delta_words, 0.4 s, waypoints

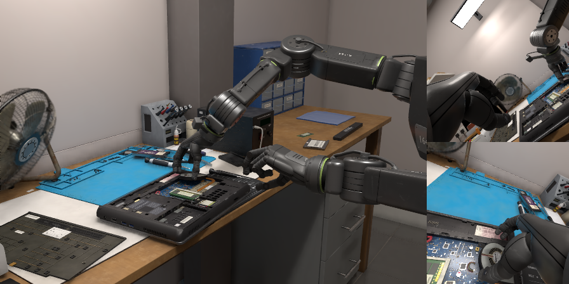R -71 404 1108, -20 95 -23, -62 6 78, 62, tips 13 1 105, 20 76 105, 5 76 105, -8 34 55, -18 33 51. L 79 304 804, -65 64 41, 54 77 -34, 23, tips 13 -22 105, 20 -57 106, 5 -57 105, -8 -34 55, -18 -33 50. Camera 450, 0 28 96, 100 0 0

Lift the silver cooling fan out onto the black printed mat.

R up 4 away 3 tipnear 9 ccw 2 tipleft 4 close 15t499506500i501501500m500500500r500501500l500500500 L right 0 open 1t500500500i500501500m500501500r500499500l500500500
